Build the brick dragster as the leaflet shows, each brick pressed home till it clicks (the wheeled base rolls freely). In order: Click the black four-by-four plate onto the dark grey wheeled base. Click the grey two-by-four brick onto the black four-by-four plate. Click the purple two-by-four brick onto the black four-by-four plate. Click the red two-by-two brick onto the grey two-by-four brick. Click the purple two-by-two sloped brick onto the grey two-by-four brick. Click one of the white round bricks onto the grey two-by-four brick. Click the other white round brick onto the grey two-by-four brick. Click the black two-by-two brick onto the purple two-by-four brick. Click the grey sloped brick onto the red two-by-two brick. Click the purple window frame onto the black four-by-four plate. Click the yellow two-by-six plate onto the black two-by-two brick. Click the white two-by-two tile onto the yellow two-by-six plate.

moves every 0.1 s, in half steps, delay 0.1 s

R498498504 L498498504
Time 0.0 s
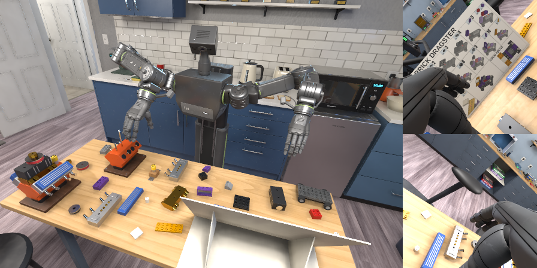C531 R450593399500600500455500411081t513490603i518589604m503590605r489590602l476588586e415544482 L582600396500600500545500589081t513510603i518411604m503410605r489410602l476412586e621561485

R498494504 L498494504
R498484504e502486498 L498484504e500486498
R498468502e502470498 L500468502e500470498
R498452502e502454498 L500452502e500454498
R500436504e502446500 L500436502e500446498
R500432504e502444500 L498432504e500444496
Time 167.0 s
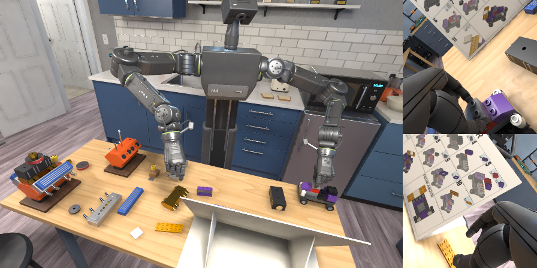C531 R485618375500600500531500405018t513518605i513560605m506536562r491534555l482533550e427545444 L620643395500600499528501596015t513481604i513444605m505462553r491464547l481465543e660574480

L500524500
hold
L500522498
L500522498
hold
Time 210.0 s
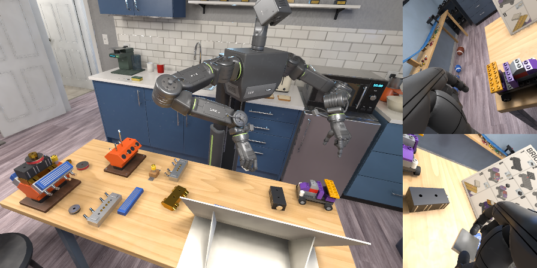C531 R557634403500600499549500413017t514519591i515558592m505538552r492535547l482535543e474562418 L643618421500600500486500599054t513506604i513416605m505464562r492466555l482467550e684582505

R667496479500454500500
R667496477500454500500
R667496475500452498500
R669496475500454498500e643496451
R667498475500454498500e643488461
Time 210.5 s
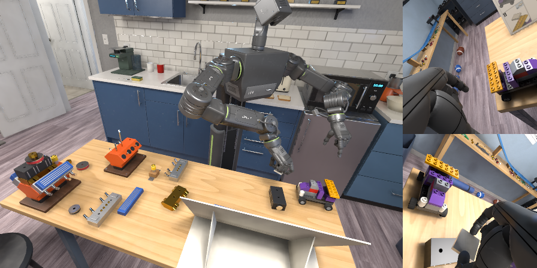C531 R589633399499600500573501432017t514519591i515558592m505538552r492535547l482535543e501563404 L643618421500600500486500599054t513506604i513416605m505464562r492466555l482467550e684582505

R668496473500454498500e652488472
R666498473500454498500e653488484
R664502473500454498500e654490496
R656510474500454496500e653494508
R637522478498460496500
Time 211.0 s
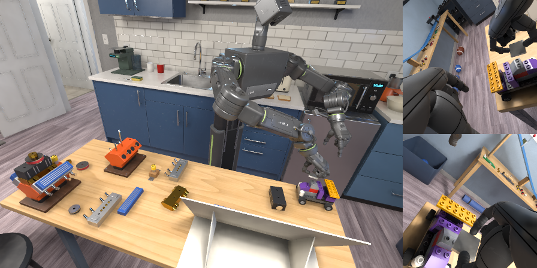C531 R621634394498600501591502458017t514519591i515558592m505538552r492535547l482535543e530561401 L643618421500600500486500599054t513506604i513416605m505464562r492466555l482467550e684582506

R611530482498466494500
R571536487498478496500
R537536491
R514526495
R502514498498498498500
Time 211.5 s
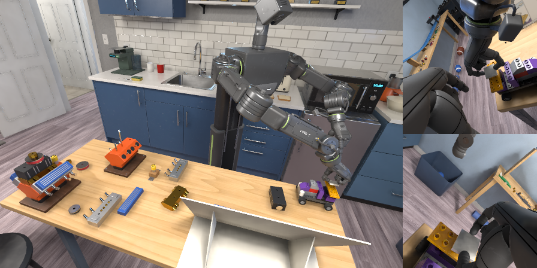C531 R636641391499600500596500473017t514519591i515558592m505538552r492535547l482535543e546565404 L643618421500600500486500599054t513506604i513416605m505464562r492466555l482467550e684582506

R498506500
hold
R498500500
hold
hold
R496506498531498492500e482550505
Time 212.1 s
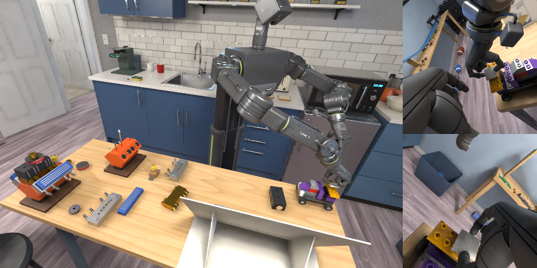C531 R636642391500600499596500473017t514519591i515558592m505538552r492535547l482535543e546565405 L643618421500600500486500599054t513506604i513416605m505464562r492466555l482467550e684582506

R496510494561496481500
R496512494563494479500
R496510496
hold
R496504502
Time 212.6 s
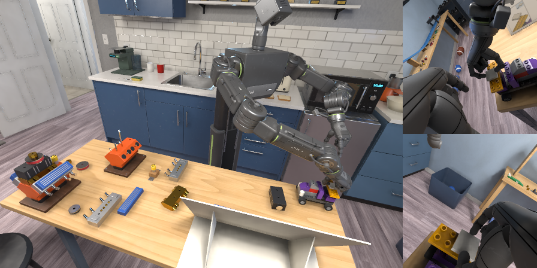C531 R636643391508596527597499475017t514519591i515558592m505538552r492535547l482535543e543578407 L643618421500600500486500599054t513506604i513416605m505464562r492466555l482467550e684582506

R498502502502500498500
hold
R498502500
R496502498
hold
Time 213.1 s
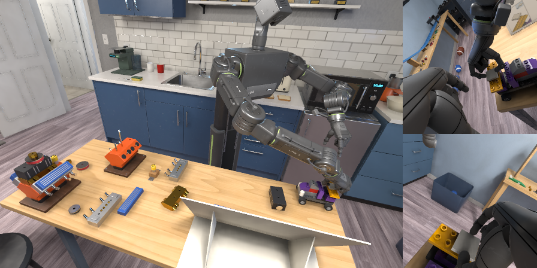C531 R636644391509595529597498475017t515519591i515558592m505538552r492535547l482535543e543579407 L643618421500600500486500599054t513506604i513416605m505464562r492466555l482467550e684582506

R496502498
hold
hold
hold
R496496500
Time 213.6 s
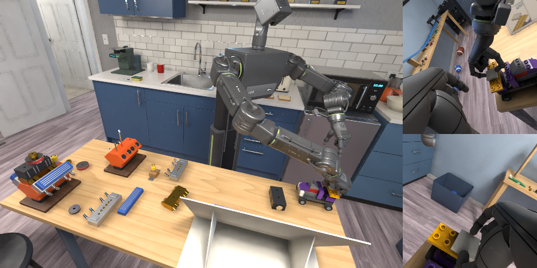C531 R636644391509595529597498475017t515519591i515558592m505538552r492535547l482535543e543579407 L643618422500600500486500599054t513506604i513416605m505464562r492466555l482467550e684582506

R496490502
hold
R496490504500498500500
R496498506
R496502506
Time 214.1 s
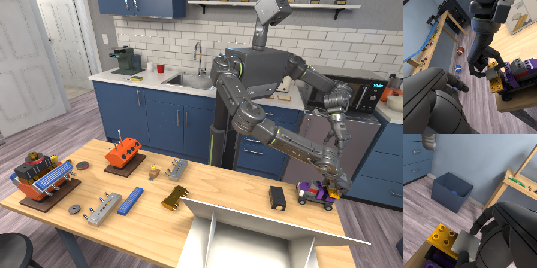C531 R635643391509595529597499476017t515519591i515558592m505538552r492535547l482535543e542578407 L643618421500600500486500599054t513506604i513416605m505464562r492466555l482467550e684582506

R498506504
R498506502
hold
hold
R496500498
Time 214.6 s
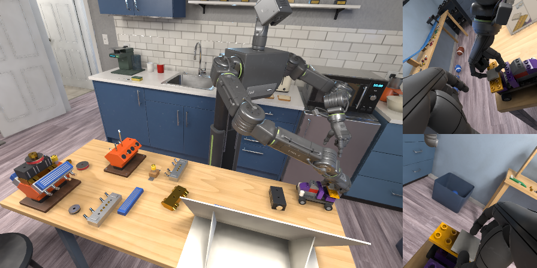C531 R636644391508595529597499476017t515519591i514558592m505538552r492535547l482535543e543579407 L643618421500600500486500599054t513506604i513416605m505464562r492466555l482467550e684582506

hold
hold
R496500498
hold
hold
